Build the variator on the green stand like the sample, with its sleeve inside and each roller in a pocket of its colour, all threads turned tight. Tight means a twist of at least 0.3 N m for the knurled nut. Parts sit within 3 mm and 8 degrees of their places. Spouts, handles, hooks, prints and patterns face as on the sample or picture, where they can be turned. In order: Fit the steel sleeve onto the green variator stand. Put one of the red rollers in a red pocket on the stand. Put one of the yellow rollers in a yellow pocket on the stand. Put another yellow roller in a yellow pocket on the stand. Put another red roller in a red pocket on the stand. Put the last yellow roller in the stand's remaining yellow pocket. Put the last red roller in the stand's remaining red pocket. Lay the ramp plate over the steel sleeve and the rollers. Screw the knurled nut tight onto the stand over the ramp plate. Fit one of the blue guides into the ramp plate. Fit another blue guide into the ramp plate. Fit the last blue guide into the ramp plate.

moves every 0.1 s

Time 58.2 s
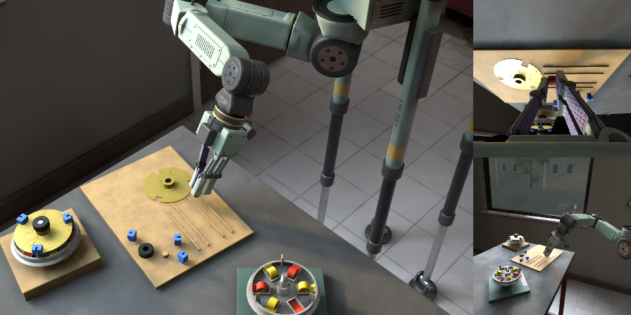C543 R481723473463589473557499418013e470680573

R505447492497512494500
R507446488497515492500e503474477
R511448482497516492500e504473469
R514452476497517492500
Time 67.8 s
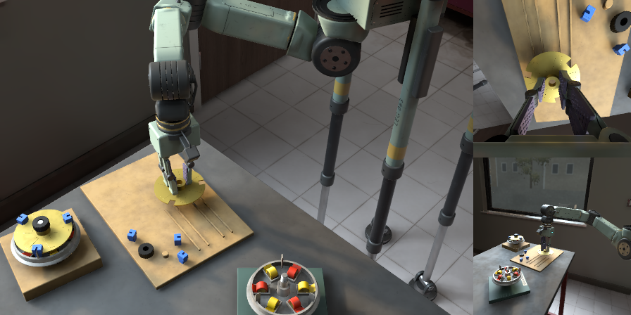C543 R472722471500600500415500448024e470674561

R533485457500480500500
R533485457500480500500
R532485457499481500500
R532485456499480500500
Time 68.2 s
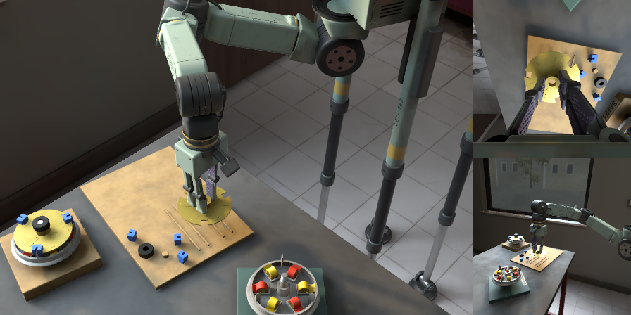C543 R486716453500600501433501426024e472671541

R533485456499480500500
R532485458499481500500
R532485458499481500500
R533485457500480501500
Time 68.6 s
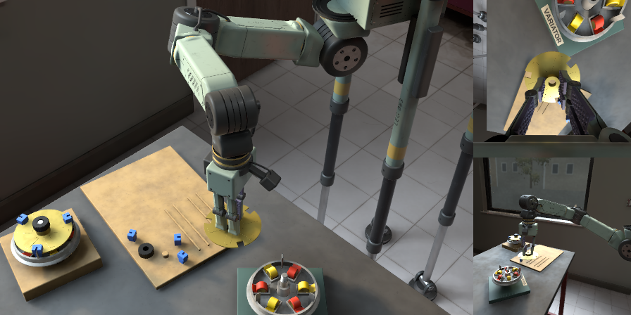C543 R499710435501600500457501410024e479668521

R533485456500480501500
R531486458499480500500
R530490460499480500500
R528494463499481500500
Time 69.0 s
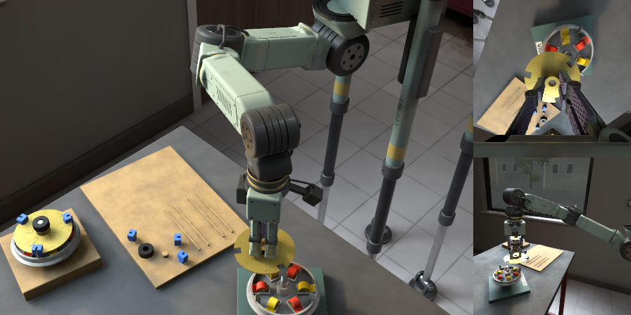C543 R513704417500600501486501401024e492667501

R520501473499481500500
R511506484499481500500
R505507492499482500500
R502505497500484500500
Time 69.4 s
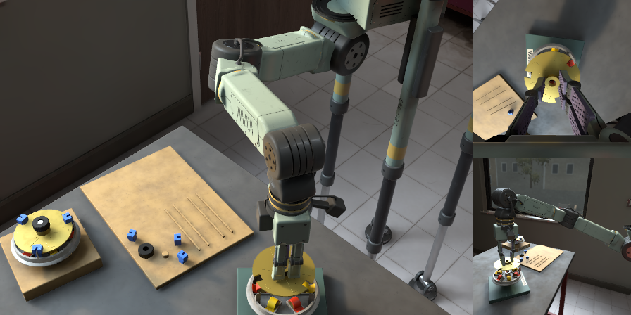C543 R519706408500600500513500401024e499668493

R501503500500489500500
R500501500500494500500
R499500500
hold
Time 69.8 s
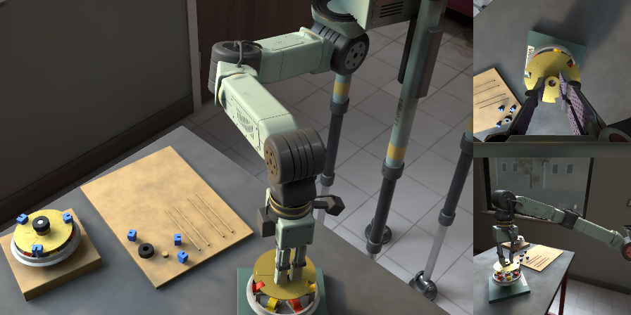C543 R520707408500600500525500403024e499669493

hold
hold
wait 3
R501505501
R501510501500499500500
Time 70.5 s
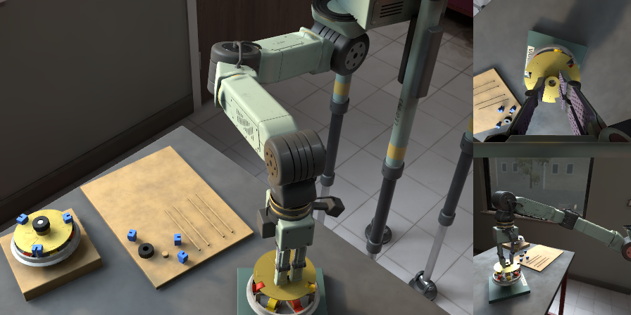C543 R520709408500600500525500403024e498670493

R500514501
R500514500
R500512500
R500509500
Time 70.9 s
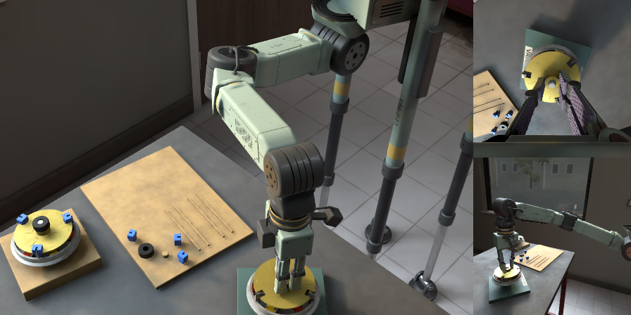C543 R520714408500600500525500403024e496673493

hold
R500501500
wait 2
R500500500
R500500501500500500510
R500500501500500500509
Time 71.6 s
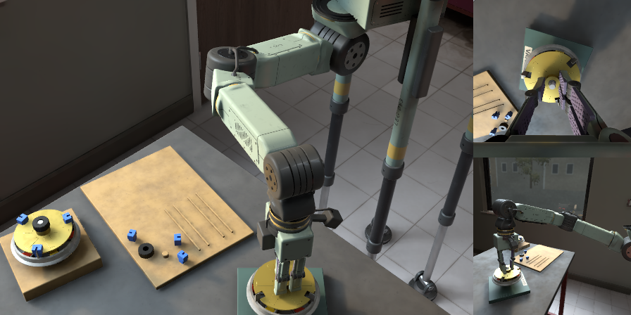C543 R520715408500600500525500403025e496673494

hold
hold
hold
hold
R500493500
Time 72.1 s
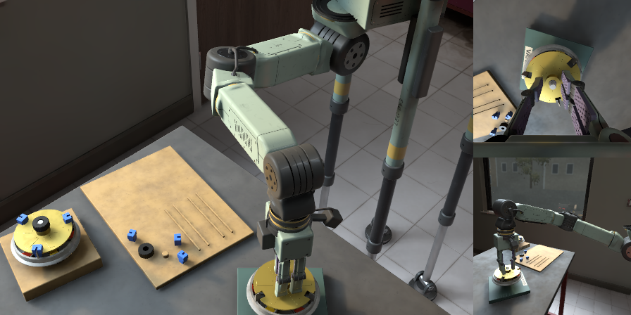C543 R520715409500600500525500403034e496673494

R499485500
R489479505
R477479511500500500505
R463488517
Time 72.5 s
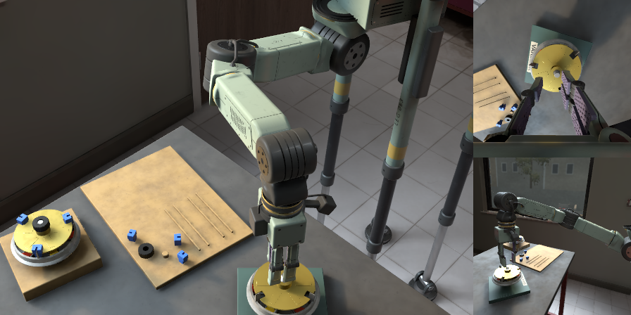C543 R515708411500600500525500403034e495670496

R456499520
R452506522500501500500
R453508522
R453509522500502500500
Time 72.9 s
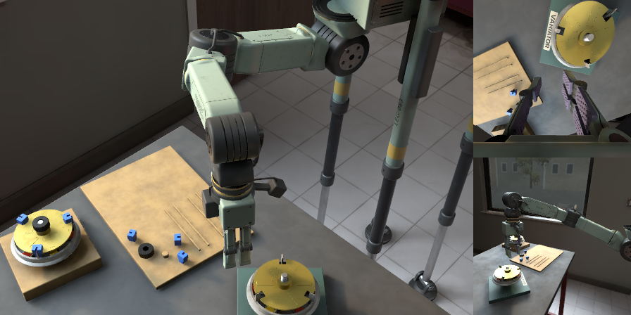C543 R496709420500600500525500403039e486671507

R453509522
R451509522501502501500
R451509522501502501500
R453512522500503500500
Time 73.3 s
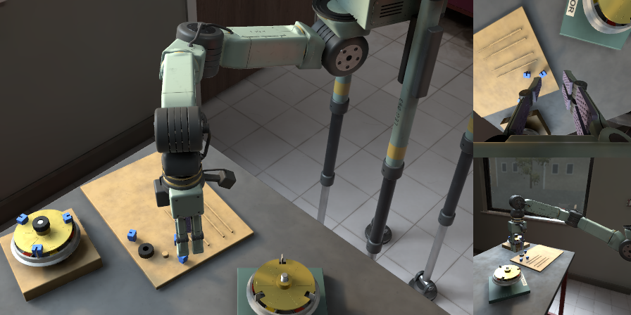C543 R476712429500600500522500402039e479673516

R454515522500503500500
R461519519500502500500
R470522514500502501500
R482521508
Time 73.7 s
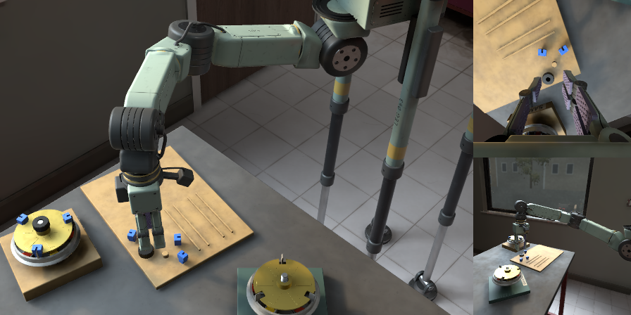C543 R459720437500600500518500402039e475677524

R491516503500501500500
R497510501
R499506501
R500504500
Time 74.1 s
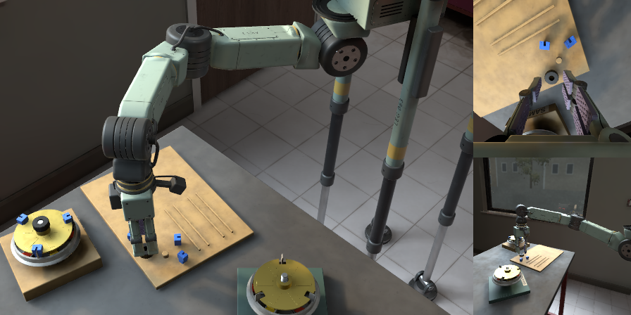C543 R456725438500600500517500401039e474680525

R500502500
hold
R500500500
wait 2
R500504500
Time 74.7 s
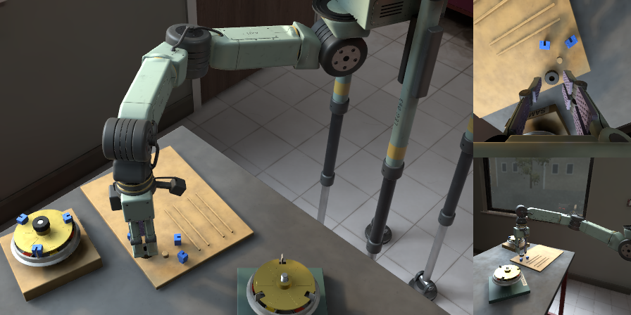C543 R456726438500600500517500401039e474680525

R500509500
R500512500
R500512500e498511500
R500509500e499507501
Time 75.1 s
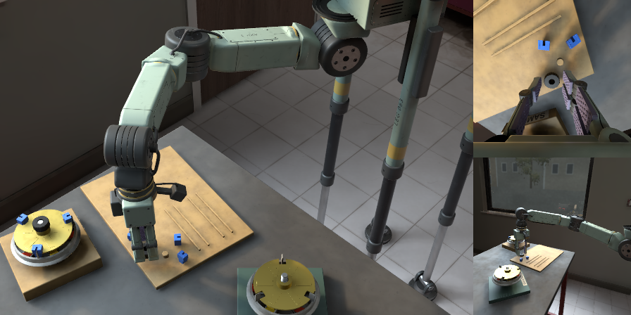C543 R456730438500600500517500402039e473683525

R500505500e499504500
Re500500501
R500500500
hold
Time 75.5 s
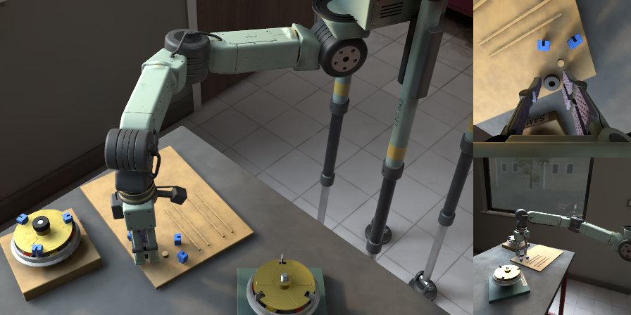C543 R456732438500600500517500402039e473684526

R500500500500500500461
R500500500
hold
hold
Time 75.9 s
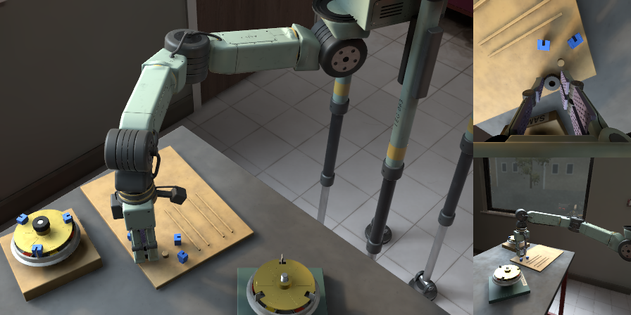C543 R456732438500600500517500402029e473684526

hold
hold
hold
hold
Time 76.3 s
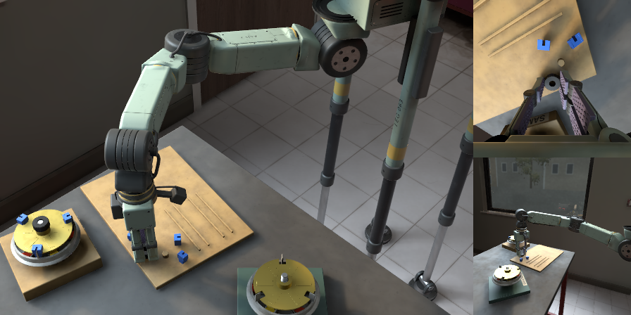C543 R456732438500600500517500402028e473684526

hold
hold
R500492500
R503483498
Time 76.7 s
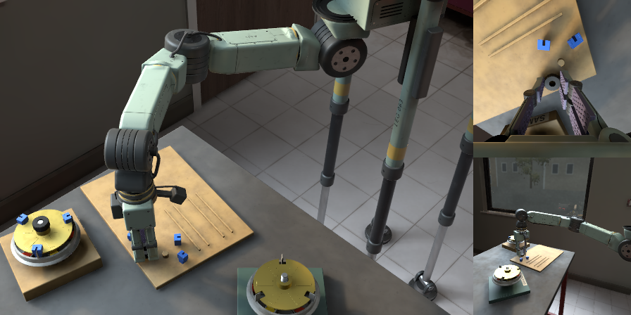C543 R456731438500600500517500401028e473683526

R517475492500497500500
R532473485500493501500
R543475480500488501500
R547479478500483500500
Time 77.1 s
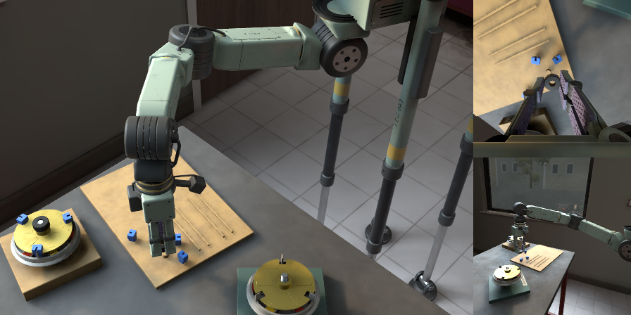C543 R468720432499600500526500404028e476678521

R550481477500480499500
R549482477500480500500
R549482477500480500500
R549482477500481500500
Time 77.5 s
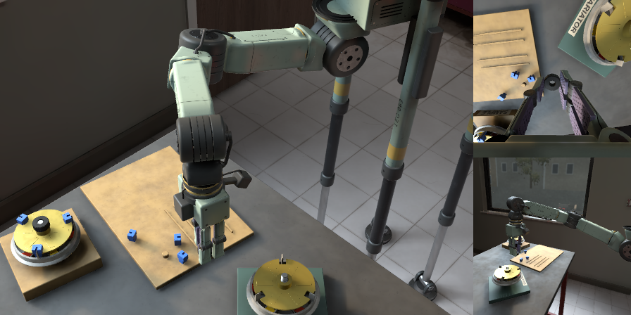C543 R489712423499600500554500416028e483674510

R549483477500481499500
R550483477500480500500
R547486478500480500500
R544491479500480500500
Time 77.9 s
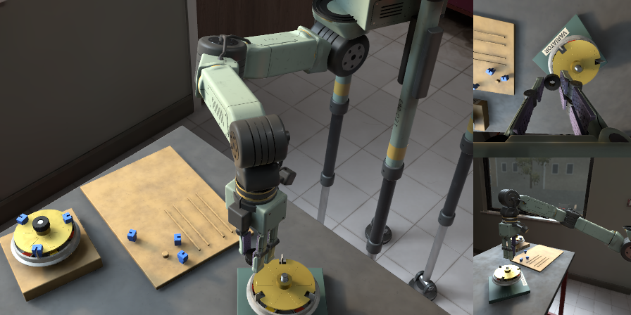C543 R509705413500600500576500434028e493670498

R532499485500480500500
R521505490500480500500
R510507495500483500500
R504506498500487499500
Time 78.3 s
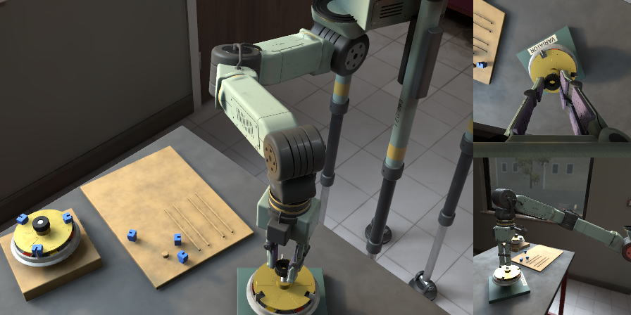C543 R519706408500600500591501458028e499671492

R501504500499492499500
R500503500499496500500
R500501500
hold
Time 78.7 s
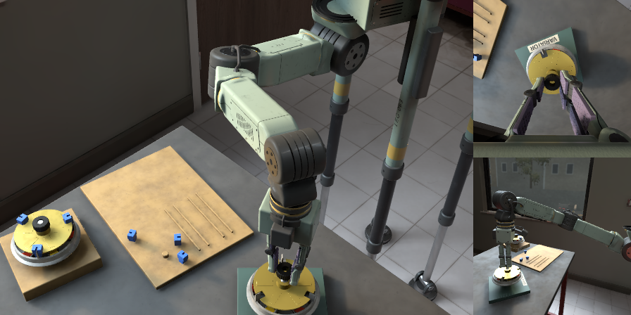C543 R520708408500600500594500465028e498672493

hold
R499503500
R499506500
R499507500
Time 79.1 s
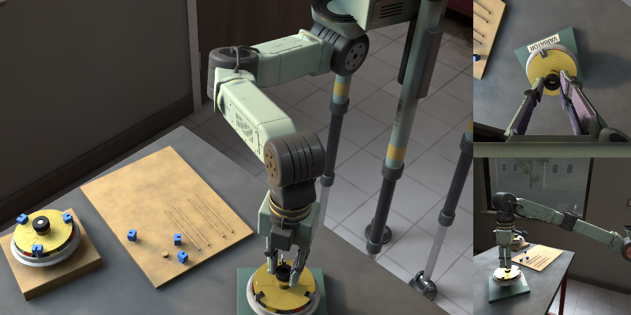C543 R520709408500600499594500465028e497672493

R500505500
R500505500
hold
R500500500500500500500
hold
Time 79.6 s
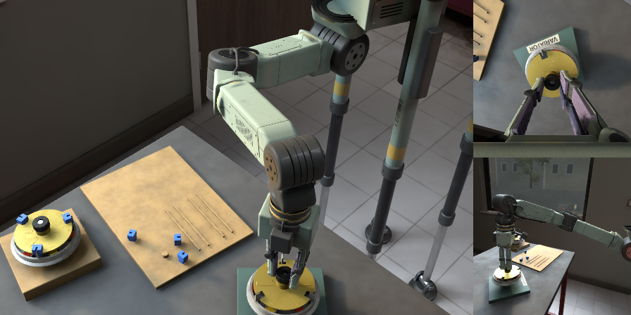C543 R520711408500600500594500465028e497673493

R500500500500504500500
R500500500500523500500
R500500500500543500500
R500500500500553500500
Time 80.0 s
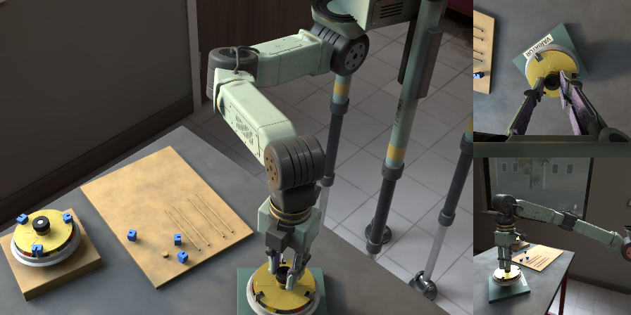C543 R520711408500600500578500437028e497673493

R500500500500555500500
R500500500500556500500
R500500500500556500500
R500500500500556500500
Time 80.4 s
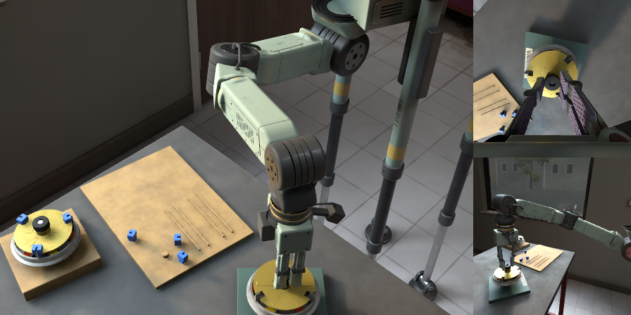C543 R520711408500600500508500400028e498670493

R500500500500555500500
R500500500500556500500
R500500499500556500500e501498500
R500500499500556500500
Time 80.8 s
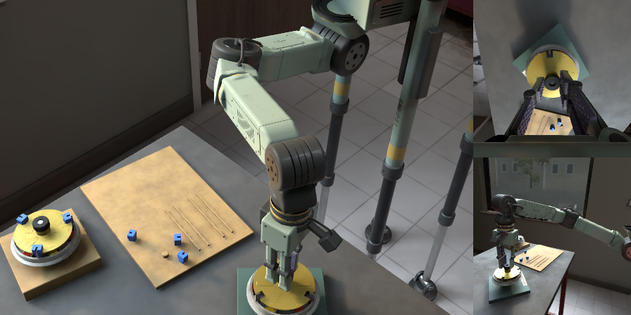C543 R520711408500600500433500426028e498669494

R500500499499555500500
R500500499499557500500
R500500499500556500500
R500500499500556500500
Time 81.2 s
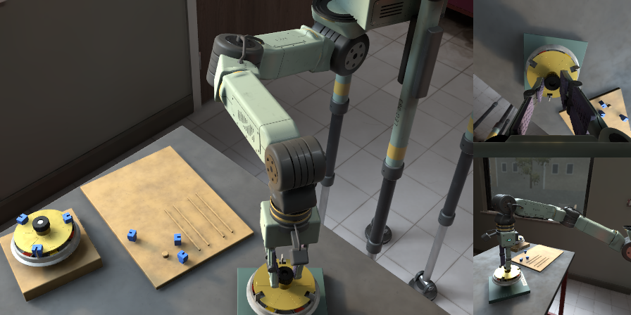C543 R520711408500600501400500498028e499666494

R500500499499556500500
R499500499499556500500
R499500499500556500500
R499500499500556500500
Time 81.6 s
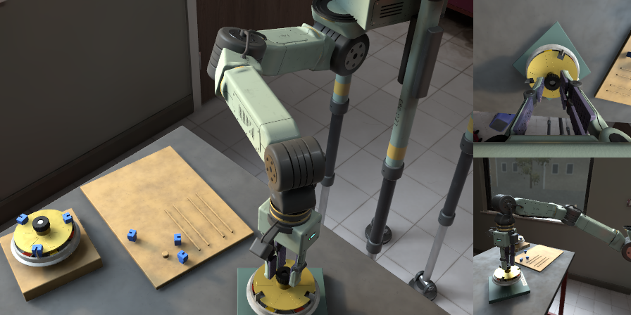C543 R520711408500600501430500571028e499664495

R499500500499556500500
R499500500499556500500
R499500500500556500500
R499500500500557500500e499501500
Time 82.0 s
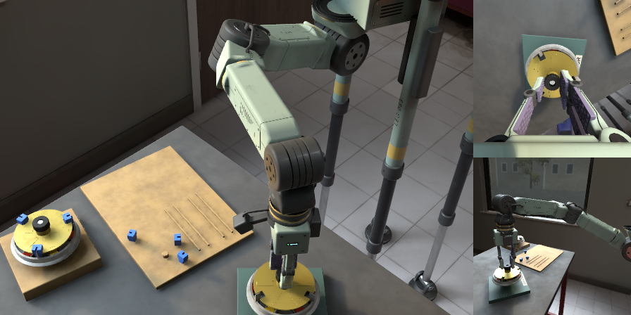C543 R520711408500600500504500600028e501660496

R499500500500556500500
R499500500500555500500
R500500500500552500500
R500500500500533500500
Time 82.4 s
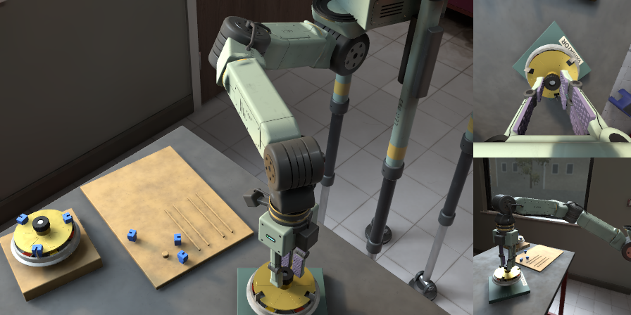C543 R520711408500600500574500567028e501659496

hold
hold
hold
R500500500500501500510
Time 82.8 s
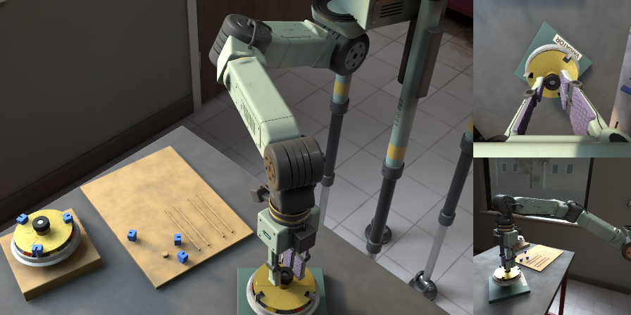C543 R520711408500600500581500559028e501659496

R500500500500498500509
R500500500500479500500
R501500500500457500500
R500500500500447500500
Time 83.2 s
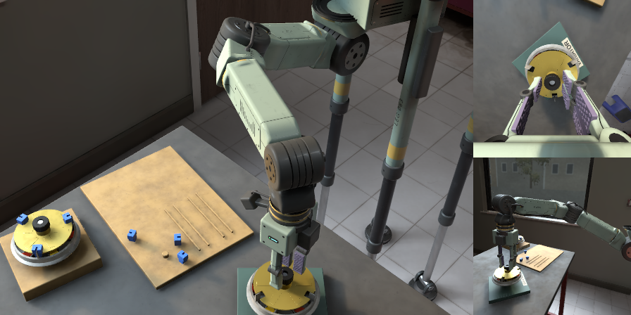C543 R520711408500600500552500586037e501660496

R500500500500445500500
R500500500500444500500
R500500500500443500500
R500500500499444500500
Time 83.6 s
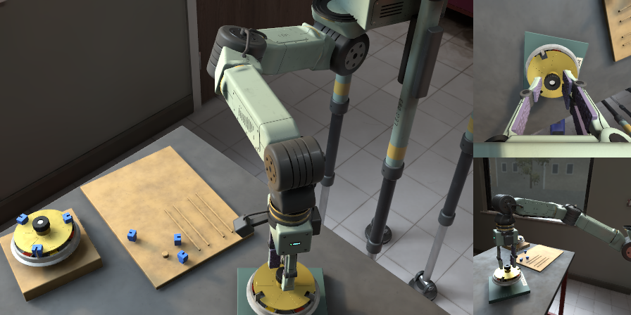C543 R520711408500600500473500596037e499663495

R500500500500444500500
R500500500500444500500
R500501500500443500500
R500500500500444500500
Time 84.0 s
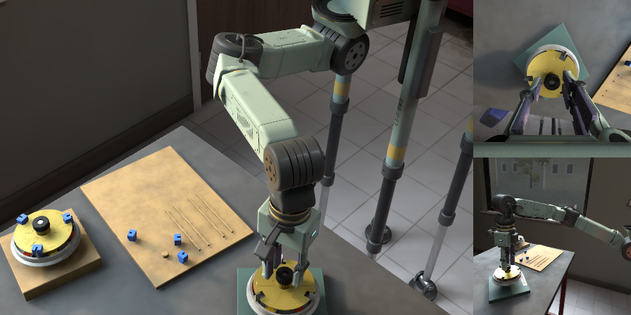C543 R520711408500600500411500546037e498666495

R500500500500445500500
R500500500499445500500
R500500500500444500500
R500500500500444501500
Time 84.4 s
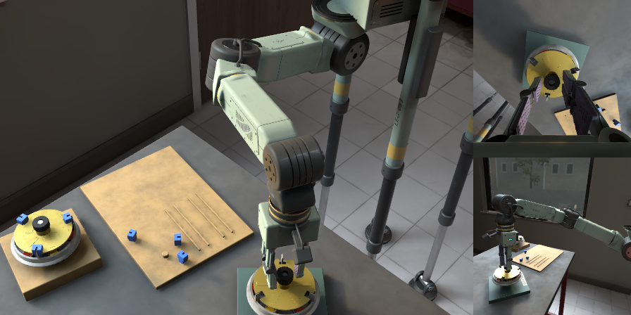C543 R520711408500600500405500468037e498669494

R500500500500444501500
R500500500500445500500
R500500500500444500500
R500501500500444500500
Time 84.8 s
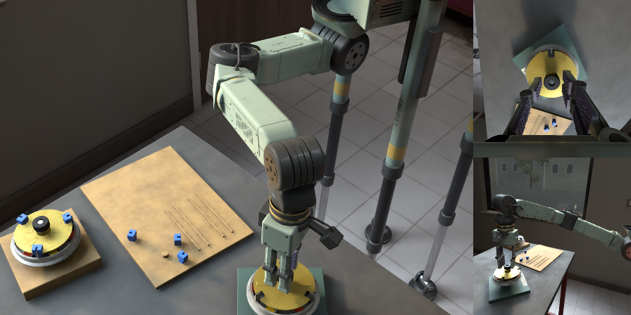C543 R520711408500600500458500409037e497671493

R500500500500444500500
R500500500500445500500
R500500500500445500500
R500500500500444500500
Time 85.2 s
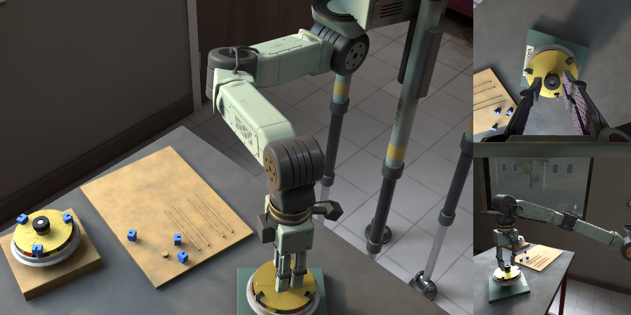C543 R520711408500600500537500407037e497673493

R500500500500444501500
R500500500500444501500e501496501
R501500500500443500500
R500499500500445500500
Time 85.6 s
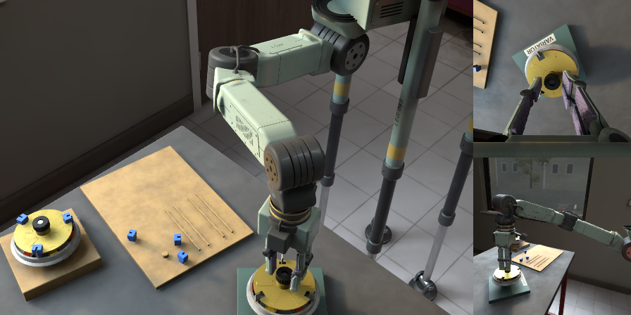C543 R520711408500600500593500463037e497672493

R500500500500448500463
R500500500500466500500
R500500500500489500500
R500501500500519500500
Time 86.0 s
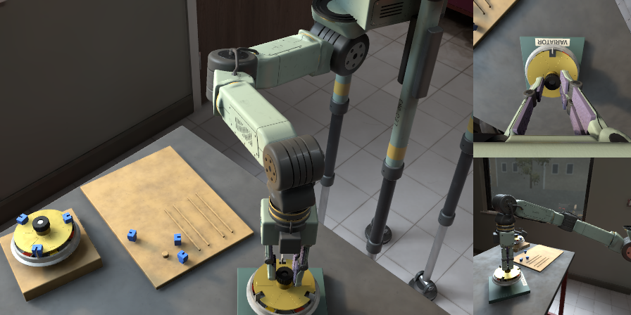C543 R520711408500600500600500498028e497673493

R500501500500543500500
R500501500500555500500
R500501500500557500500
R500501500500557500500
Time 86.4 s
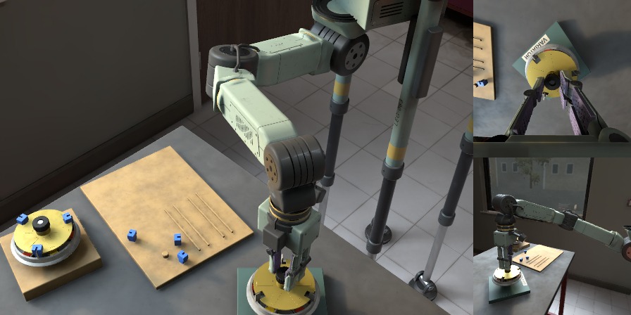C543 R520711408500600500570500428028e497672493

R500501500500556500500
R500501499500557500500
R500501499500557500500
R500501499500557500500
